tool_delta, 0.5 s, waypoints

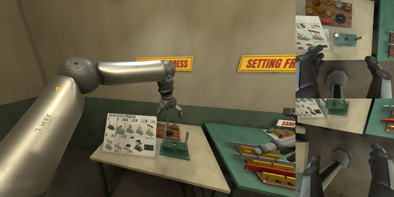R 408 270 238, -30 91 29, 95 29 7, 126, tips 0 -75 145, 23 74 147, 0 74 147, -23 74 147. L 131 291 531, 22 92 31, 95 -13 -27, 109, tips 0 64 145, 23 -63 147, 0 -63 147, -23 -63 147. Base. Head 22 19. Camera 1416, 0 32 95, 100 0 0

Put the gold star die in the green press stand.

R500500500500500500500 L500500500500500500501t500500500i500499500m500499500r500499500 B616508524
